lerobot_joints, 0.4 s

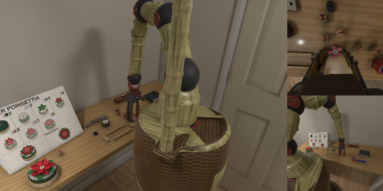R joints 31 37 42 89 1 13 -28, 449 -255 825, -1 1 -100, -7 -100 -1, 59. Torso joints 386. Camera -257 674 1612, 50 -73 -47, -81 -58 4
{"j1.pos": 31.5, "j2.pos": 36.6, "j3.pos": 41.9, "j4.pos": 89.3, "j5.pos": 0.8, "j6.pos": 12.5, "j7.pos": -28.3, "grip.pos": 44, "t1.pos": 385.9}

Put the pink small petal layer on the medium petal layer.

{"j1.pos": 31.5, "j2.pos": 36.4, "j3.pos": 42.1, "j4.pos": 89.5, "j5.pos": 0.1, "j6.pos": 11.9, "j7.pos": -27.7, "grip.pos": 31, "t1.pos": 385.9}
